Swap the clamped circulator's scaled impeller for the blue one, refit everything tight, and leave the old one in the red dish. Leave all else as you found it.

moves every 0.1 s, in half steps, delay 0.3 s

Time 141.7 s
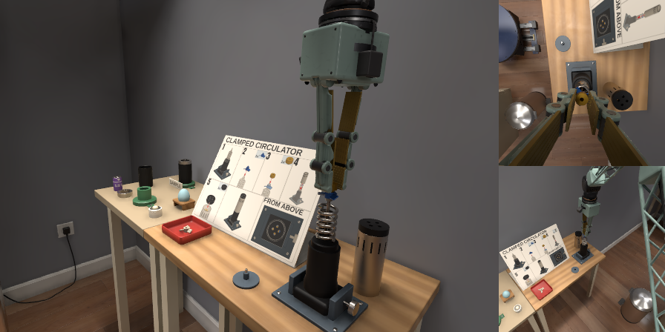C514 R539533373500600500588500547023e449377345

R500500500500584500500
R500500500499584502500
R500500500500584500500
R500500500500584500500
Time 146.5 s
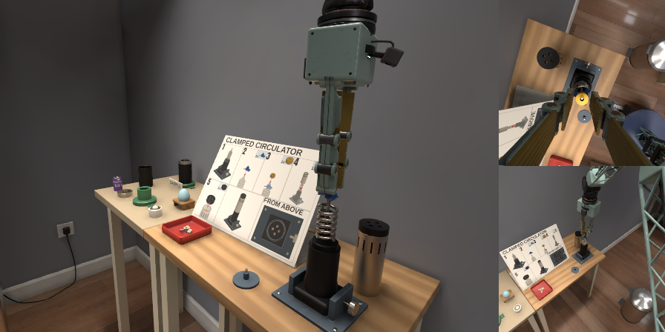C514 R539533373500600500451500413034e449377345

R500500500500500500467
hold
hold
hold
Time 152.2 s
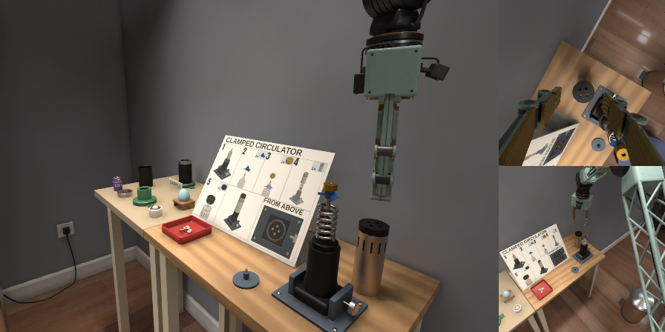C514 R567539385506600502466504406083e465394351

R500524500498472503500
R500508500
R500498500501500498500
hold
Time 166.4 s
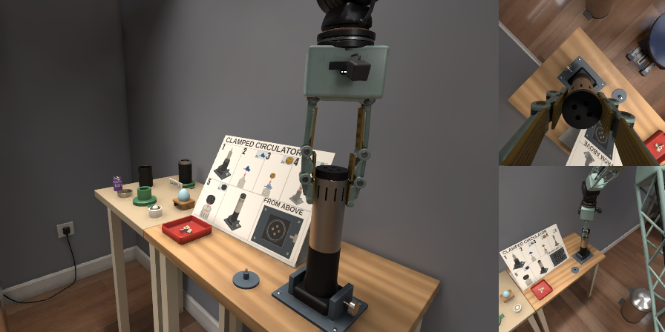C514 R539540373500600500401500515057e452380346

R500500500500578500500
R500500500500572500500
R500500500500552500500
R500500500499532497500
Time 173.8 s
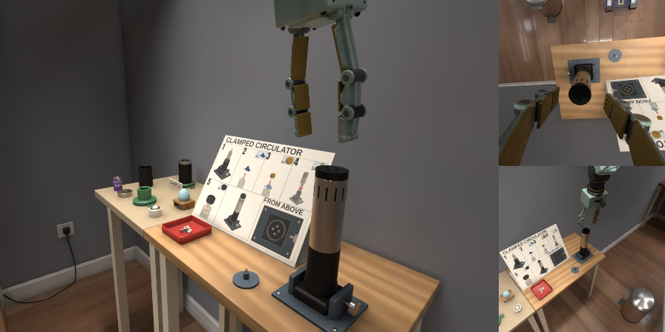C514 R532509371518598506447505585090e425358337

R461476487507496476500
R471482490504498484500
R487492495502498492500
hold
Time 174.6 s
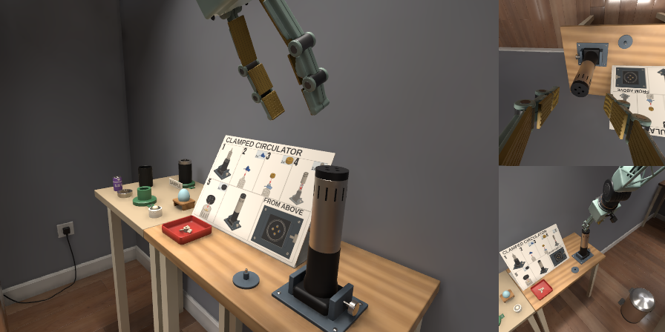C514 R518501366548587515445515582090e397345328

hold
hold
hold
hold
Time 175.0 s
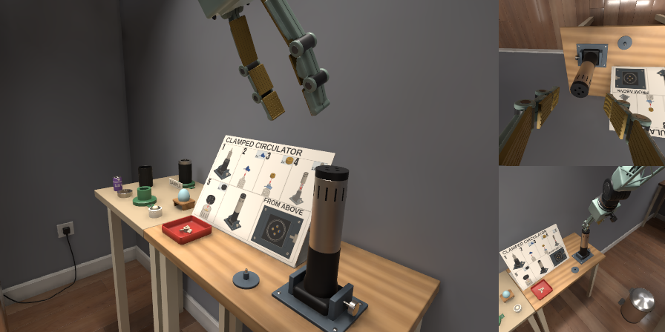C514 R518501366547587515445515582090e398345328

hold
hold
hold
hold
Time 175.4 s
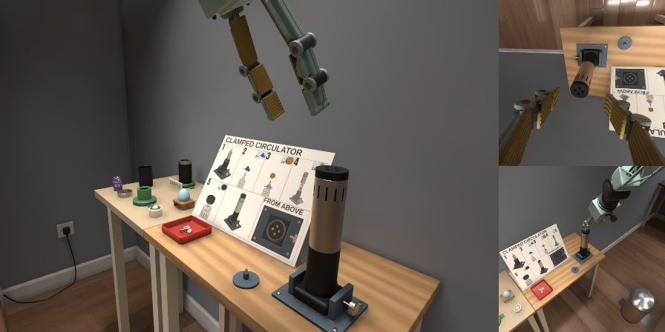C514 R518501366547587515445515582090e398345328

hold
hold
hold
hold
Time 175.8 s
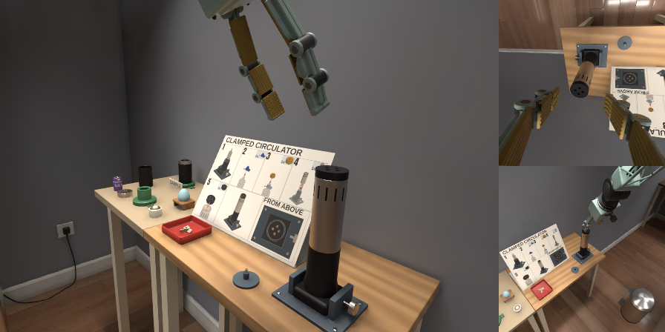C514 R518501366547587515445515582090e398345328

done
